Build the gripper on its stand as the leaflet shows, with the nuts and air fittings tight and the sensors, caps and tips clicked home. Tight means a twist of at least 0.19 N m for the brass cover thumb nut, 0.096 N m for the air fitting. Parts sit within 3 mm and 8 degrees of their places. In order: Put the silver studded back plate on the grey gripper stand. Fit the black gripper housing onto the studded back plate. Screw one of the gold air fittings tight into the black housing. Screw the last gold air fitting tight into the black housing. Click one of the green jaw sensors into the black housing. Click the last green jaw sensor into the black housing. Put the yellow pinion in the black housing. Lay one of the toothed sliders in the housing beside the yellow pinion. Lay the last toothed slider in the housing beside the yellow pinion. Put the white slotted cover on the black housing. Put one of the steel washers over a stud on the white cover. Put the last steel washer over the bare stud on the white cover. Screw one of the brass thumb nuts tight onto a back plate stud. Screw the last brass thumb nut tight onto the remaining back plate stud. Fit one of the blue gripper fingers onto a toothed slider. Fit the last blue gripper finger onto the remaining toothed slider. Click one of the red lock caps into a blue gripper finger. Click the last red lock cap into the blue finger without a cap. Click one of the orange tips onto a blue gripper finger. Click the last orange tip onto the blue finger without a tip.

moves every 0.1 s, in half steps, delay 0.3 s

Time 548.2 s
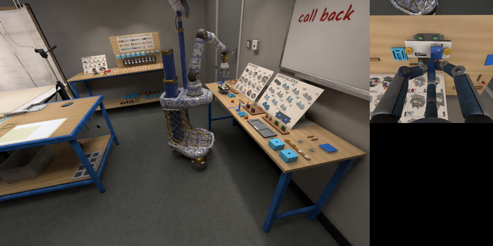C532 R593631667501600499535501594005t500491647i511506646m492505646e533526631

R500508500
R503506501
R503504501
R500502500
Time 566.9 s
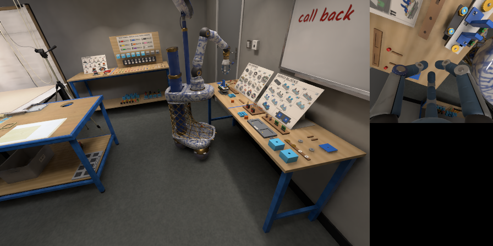C532 R603629694500600500401500487019t500483647i515509647m485509647e543524657

R525518522500510500500t500493500i505503500m495503500
R547530539500516500500m496502500
R563542553500522500500
R574552563500526500500
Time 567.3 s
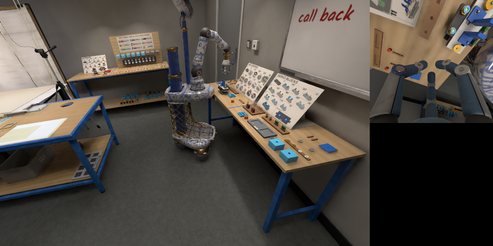C532 R604630696500600500401500490023t500481647i517510647m483510647e544525658

R580554568502528499500
R581556570502530499500
R581558570501530497500
R575556564502526496500
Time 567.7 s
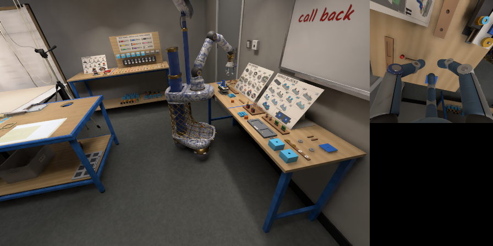C532 R619640707499600499400499507031t500476647i520512647m480511647e559533666

R561554554502524496500
R543544535502518499500
R524534520502512499500e515536524
R510518508
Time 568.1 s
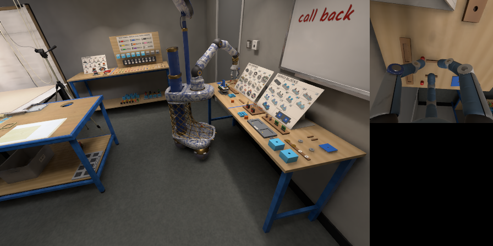C532 R636653721499600499404499527031t500476647i520512647m480511647e575550679

hold
hold
R500498500
hold
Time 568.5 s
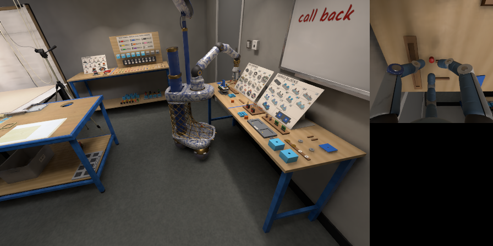C532 R640659725499600500406500535031t500476647i520512647m480511647e580559684

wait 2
R498512501
R498526501
R499536503
R499538503t500503500i498499500m502499500
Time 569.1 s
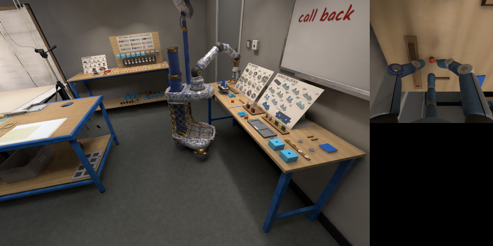C532 R640659725500600500406500534031t500476647i520512647m480511647e580559684

R498532501t500505500i496498500m504497500
R500520500502502499500t500505500
R500508500t500505500i496497500m505497500
Rt500505500i496497500m505498500
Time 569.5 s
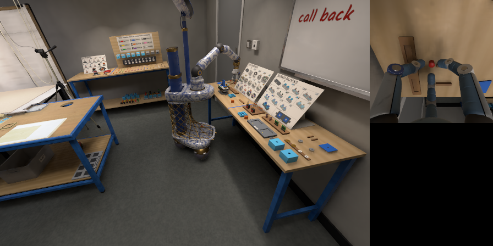C532 R640666725500600500406500534030t500477647i520511647m481511647e581563685

Rt500505500i496497500m505498500
Rt500505500i495498500m505497500
Rt500505500i495498500m505497500
Rt500502499i497499498m503498498
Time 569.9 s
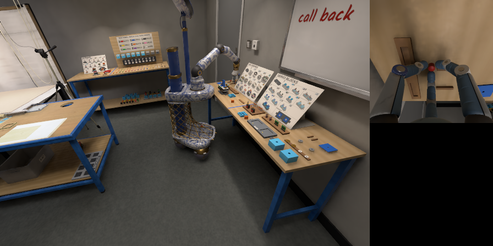C532 R640669726500600500406500535018t500484647i515508647m486508647e582564686

Rt500505497i492495495m508495495
Rt500509494i487492492m513492491
Rt500511494i487492492m514492491
Rt500510495
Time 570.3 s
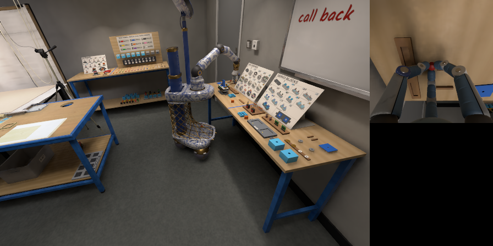C532 R640669725500600500406500535012t500487647i513507648m488507648e582564685

hold
Rt500506498i492496496m508496496
R499498498t500504498i494497497m506497497
R499482498
R498462497
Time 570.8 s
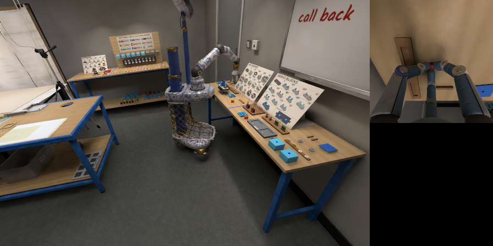C532 R640669726500600500406500535009t500488646i512506646m490506646e582564685

R493440488
R484428474500504500500
R471428450500508500500
R457438426498512501500
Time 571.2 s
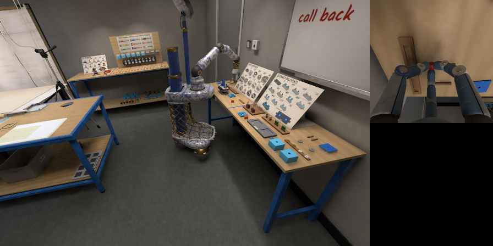C532 R639663725500600501406500535010t500487646i512506646m489506646e581561685

R445448407498516501500
R439458397498516501500e434428446
R438462395498516501500
R438462395499518503500
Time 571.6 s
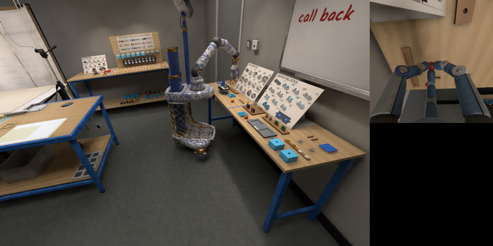C532 R632648712501600501409501542010t500487646i512506646m489506646e573546676

R439462392498518504500
R438464391497518502500
R437464393498518501500
R438464395498516501500
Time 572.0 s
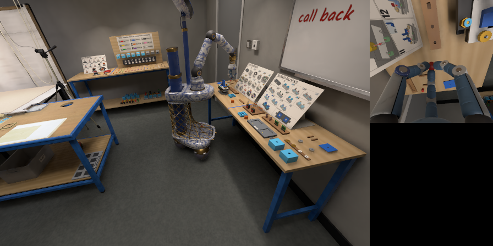C532 R618640690501600501415500553010t500487646i512506646m489506646e557531664

R443472399498516504500
R449482409498516504500
R463502436498512501500
R481518465498508501500
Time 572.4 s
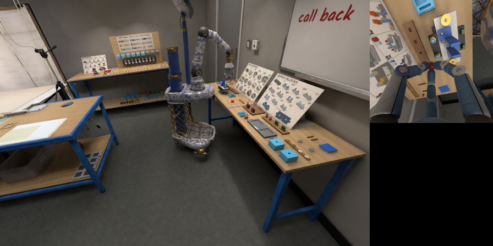C532 R604632667502600501423501564010t500487646i512506646m489506646e539523652

R493516485
hold
R499500498
hold
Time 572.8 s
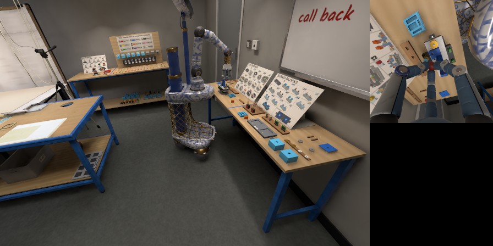C532 R597633655501600501428500570010t500487646i512506646m489506646e530521647

hold
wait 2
R498512501498500501500
R497524502i494496497m506498497
R498536501
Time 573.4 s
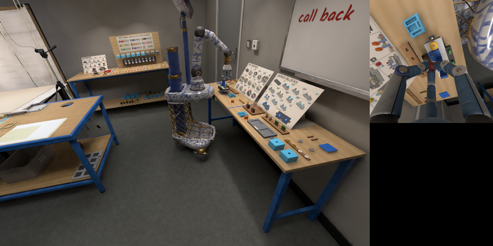C532 R597633655501600500428500570010t500487646i512506646m489506646e531521648

R500544500
R500538500
R500526500m506497497
R500514500
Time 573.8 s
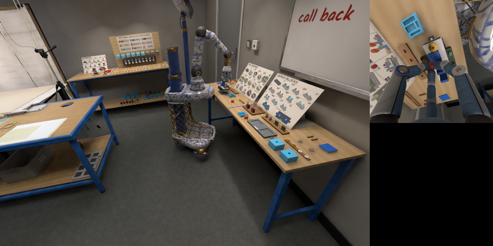C532 R596638655500600499428501570010t500487646i512506646m489506646e534522648

R500504500
hold
hold
hold
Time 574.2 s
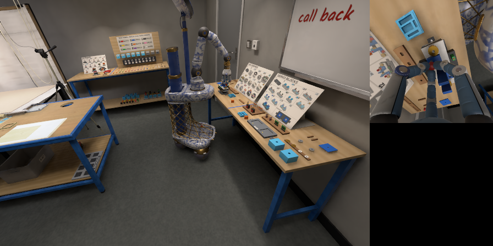C532 R596644655500600499428500570010t500487646i512506646m489507646e539523650

hold
hold
R502504499501500502500
R502508499504500502500
R501508502
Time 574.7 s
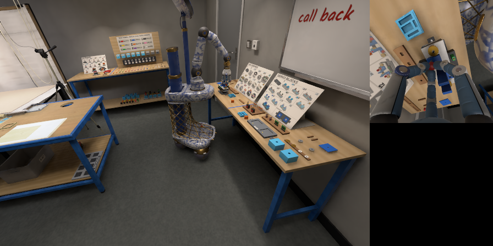C532 R596644655500600499428501570010t500487646i512506646m489507646e539523650

R499504503
R499504503
R501504502
R501504502
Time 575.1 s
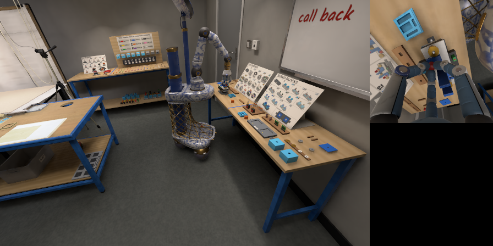C532 R596646656499600501428499570010t500487646i512506646m489507646e541523650

R500504500
R500504500
hold
hold
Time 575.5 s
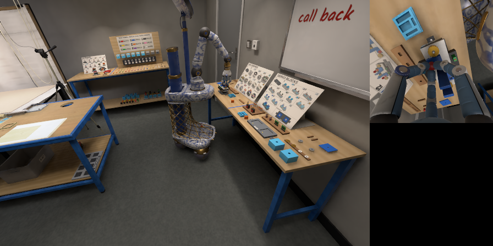C532 R596647656499600501428499570010t500487646i512506646m489507646e542523650

Rm505496497
hold
hold
hold
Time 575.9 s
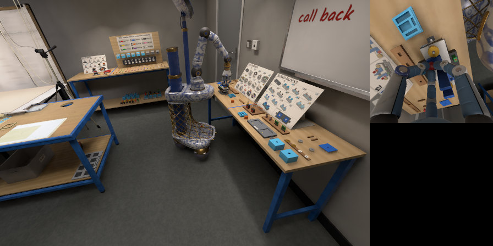C532 R596647656499600501428499570010t500487646i512506646m489507646e542524650

R499502498i493497497
R499506498
R500506500
R500506500
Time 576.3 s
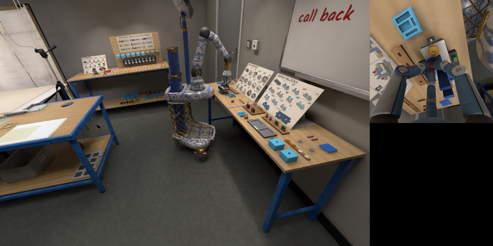C532 R596647656499600501428499570010t500487646i512506646m489506646e542524650

R500506500m506497497
R500508500
Rt500506497i492495495m508496496
Rt500507497i491494495m509496496
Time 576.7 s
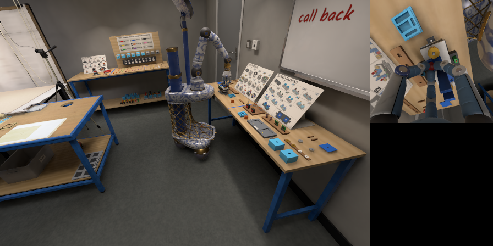C532 R596649656499600501428499570010t500487646i512507646m489506646e543524650

Rt500508496i490493494m510495495
Rt500509496i489493494m511494494
Ri488492493m512494493
Rt500510495i487492492m513493493
Rt500511494i486491491m514493492
hold
Rt500512494i484490490m516492491
Rt500513493i483490489m517491490
hold
hold
hold
R500506500
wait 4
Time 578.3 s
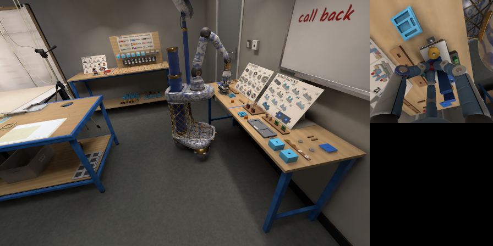C532 R596649656499600501428499570009t500488645i512506646m490506646e544524650

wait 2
R500502500t500507497i491494495m509496495
Rt500499500i499500500m501500500
R500502500i501500500m499500500
Rt500499500i501501500m499501500
Rt500498500i501501500m498501500
Ri502501500
Rt500498500m498501500
hold
Rt500498500m498501500
R500496500i501501500m498501500
R499478498
R499458498t500499500
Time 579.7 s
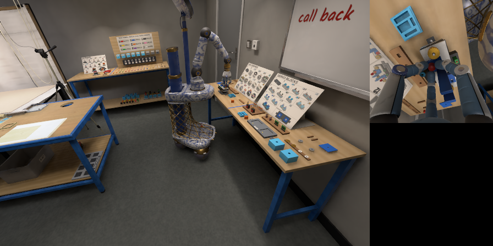C532 R596649656499600501428499570017t500484646i515508646m486508646e544524650

R498436501t500499501
R500420504t500496501i503502501m497502501
R506422522500504500500t500495500i504503500m496503500
R517436546501508502500t500496500
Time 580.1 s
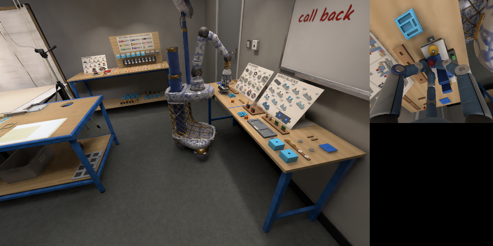C532 R596643656499600501428499570020t500482646i516509646m484509646e539523649

R530474583499514503500i502501500
R539510610499520503500
R545526623500520500500e572518552
R543530624502520499500
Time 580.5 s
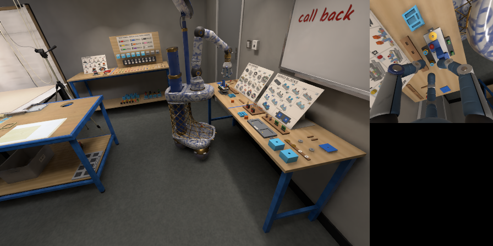C532 R599627663500600501432499573029t500477646i519511646m481511646e530521648

R542532626502522499500
R544534625502522499500
R544534625502520499500
R544532625502522499500
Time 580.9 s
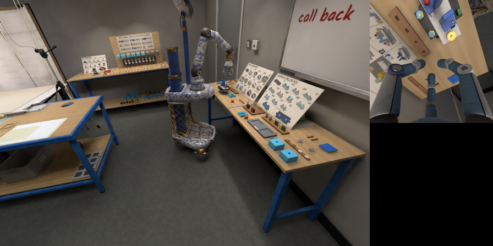C532 R609633689499600500444500583030t500477646i520511647m480512646e545525658

R544532625502522499500
R543534624502522499500e546572582
R544534625503522498500e540584584
R543536624503520498500e539596579
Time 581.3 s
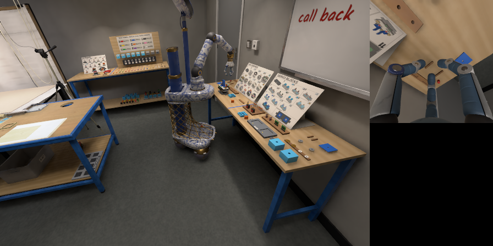C532 R619640716499600499458500591030t500477646i520511647m480512646e559536673

R539550610502520499500e538606573
R535562591502520499500
R522558562503516498500
R511546533503510498500
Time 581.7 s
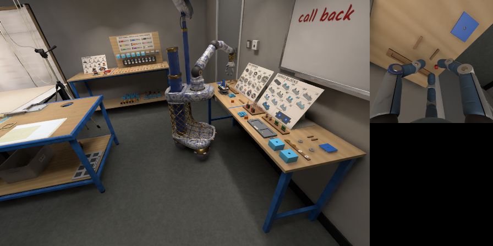C532 R629648743499600499473501596030t500477646i520511647m480512646e570554691

R506524513
R503508505
hold
hold
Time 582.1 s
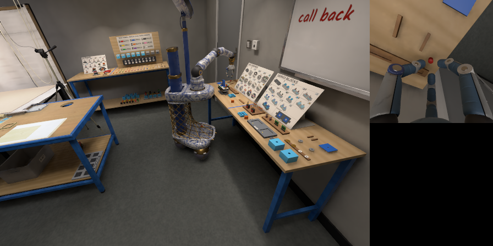C532 R633659754499600499483500598030t500477646i520511647m480512646e575573701

hold
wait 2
R502512499
R503526498
R504536500
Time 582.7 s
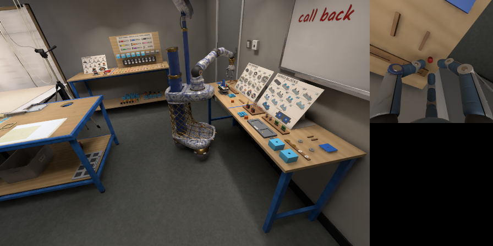C532 R634659754500600500483500598030t500477646i520511647m480512646e575574701

R504538500t500503500i498499500m501499500
R502532499t500505500i496498500m503498500
R500520500i496498500
R500510500t500505500i496498500m504498500
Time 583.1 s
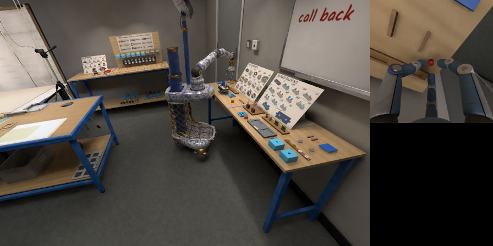C532 R634664754500600500483500598030t500477646i520511647m480512646e576577702

Rt500505500i496497500m504498500
Rt500505500i496497500m504498500
Rt500505500i495497500m504498500
Rt500504500i495498500m504498500
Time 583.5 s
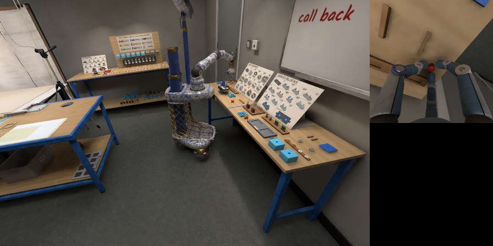C532 R635669754500600500483500598021t500483646i516509647m483510646e577579702

Rt500501500i498500500m500499500
Rt500504497i494497496m506496496
Rt500508495i489493492m511493493
Rt500511494i487492491m514492492
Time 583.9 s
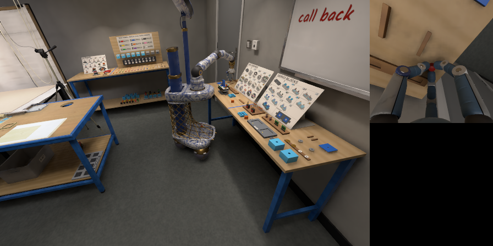C532 R635669754500600500483500598012t500488647i512507647m487508647e577579702

Rt500510495m513493493
Ri488494493
hold
R500496500
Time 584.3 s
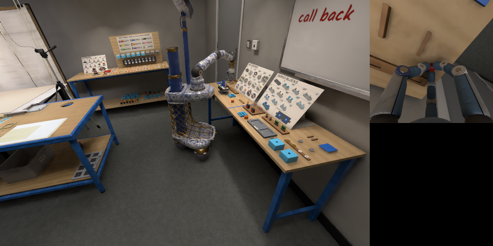C532 R635669754500600500483500598010t500489646i511506646m487507646e577579702

R499480498
R497460495
R487442480500504500500
R478432460500506500500
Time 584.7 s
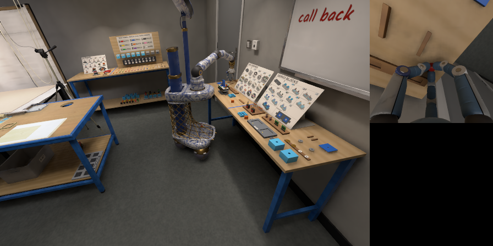C532 R635669754500600500483500598010t500489646i511506646m488507646e577579702

R460440431498510501500
R447452406498512501500
R441458393498514501500
R439460389498516501500i489493494e442408440
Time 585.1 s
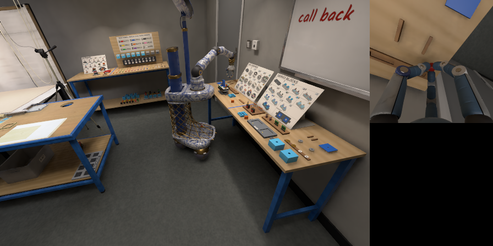C532 R632657750500600501485499599010t500489646i511506646m488507646e574567698

R439462392497516502500
R438464391498514504500
R439464389498514504500
R439464389497516502500
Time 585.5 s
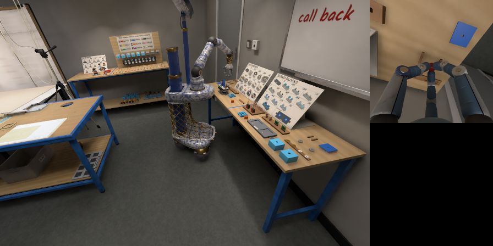C532 R619648728501600501496499600010t500489646i511506646m488507646e562543685

R439464389497516502500
R439462389497514502500
R440462391497514502500
R440468394498516504500i490495495
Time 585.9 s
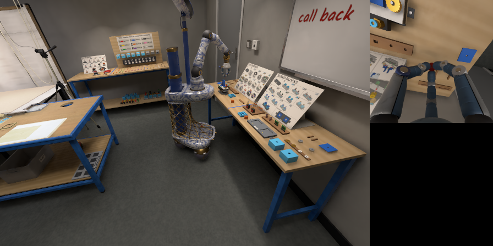C532 R605640704500600501507499600010t500489646i511506646m488507646e548529669

R447490406498514504500t500506497
R459516426497512502500t500497503i503502503m495502504
R478540457497508502500t500496502i502502502m496502503
R492554484t500502499i496498498m502499499
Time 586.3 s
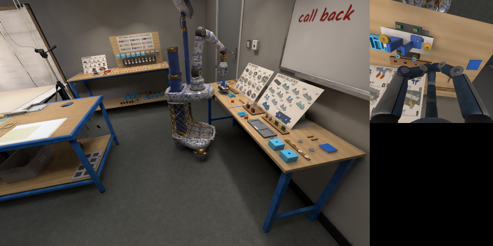C532 R591632681500600501518499598000t500493644i506503644m494504643e531521652

R500552496498502501500t500500501i500500501m501500501
R499528498t500503499i497498498m503498499
R500506500t500498501i502501501m497501502
R500500500t500499501m499500501
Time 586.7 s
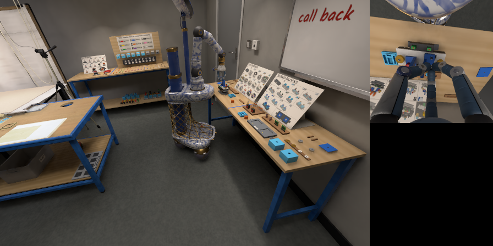C532 R585639671499600500524501597003t500491645i507504645m491505645e529521650

Rt500499501m500500501
hold
hold
R500482500
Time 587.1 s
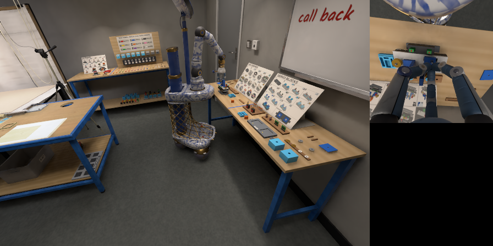C532 R585643671499600499525501597004t500490646i508505646m491505646e532522652

R500460500
R499442506500508500500
R503432517500520500500t500497500i503501501m497502500
R508446540500546500500t500491500i507504501m492505500
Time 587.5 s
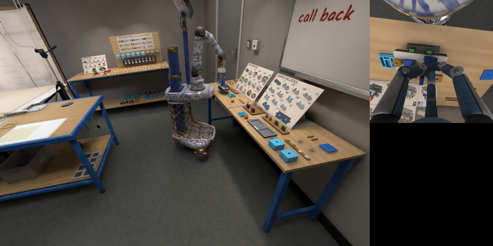C532 R585641671499600499525501597004t500490647i508505646m492505647e531521651

R511470564501572502500t500486500i512507500m488507500
R514484576501588502500t500484500i515509500m485509500
R515486578500592500500t500483500i516509500m484509500
R513488579500592500500t500485500i515508500m485508500
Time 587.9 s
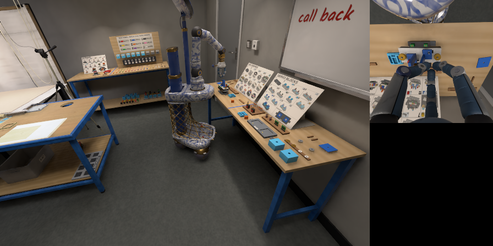C532 R586629675500600500542500591010t500487647i511506647m489506646e524521647

R515490578503592501500
R513490572503584501500i505503500m495503500
R511492564502574499500
R508494547502556499500
